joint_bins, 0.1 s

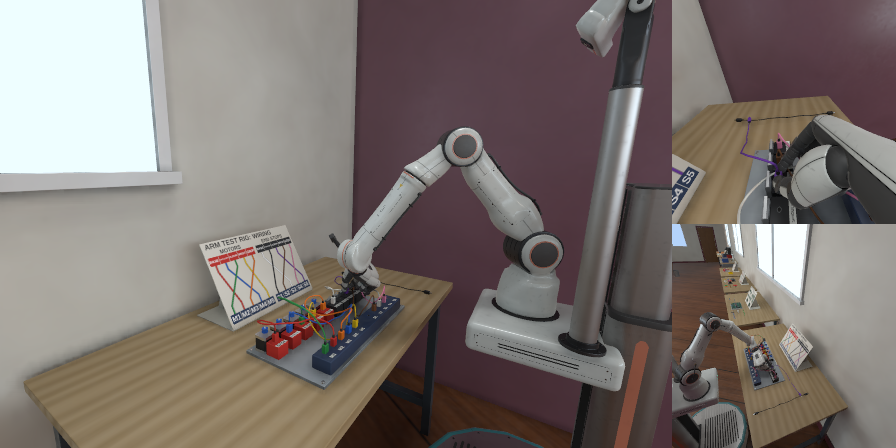R joints -29 33 111 141 -74 33, 621 59 82, 59 -19 -79, -31 -95 0, 0, tips 21 55 176, 24 83 178, 9 64 89, -14 62 79, -31 59 72. Torso joints 520. Base. Camera 69 1027 533, 52 -83 -19, -85 -53 2

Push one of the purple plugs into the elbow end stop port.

128 129 128 128 128 128 0 128 128 128 128 128 128 128 128 128 128 128 128 128 128 128 128 128 128 128
